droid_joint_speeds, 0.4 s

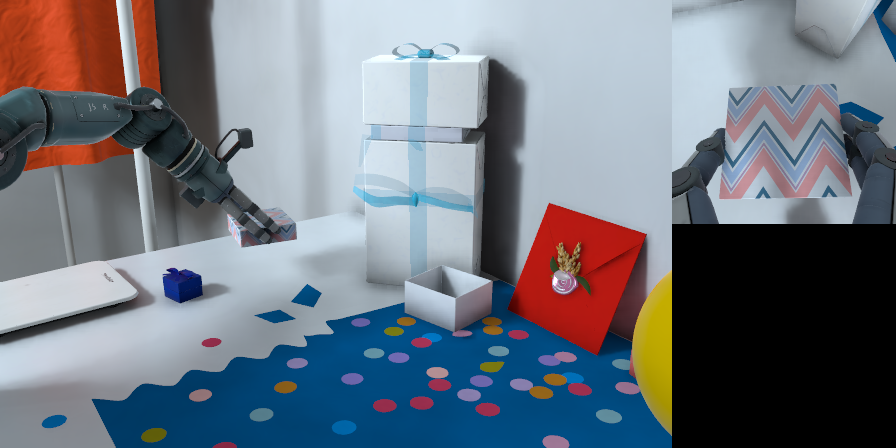R joints -102 78 79 20 -30 47 137, 614 296 87, 67 -12 -73, -17 -98 0, 83, tips 0 -49 123, 10 48 124, -10 48 124. Torso joints 589. Camera 201 -658 424, 47 82 -32, 86 -50 -3

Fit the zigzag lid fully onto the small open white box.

[-0.21, 0.81, -0.11, 0.21, 0.78, -0.42, -1.24, 0.35, 0.000, 0.000, 0.000, 0.000, 0.000, 0.000, 0.000, 0.000, 0.000, 0.005]
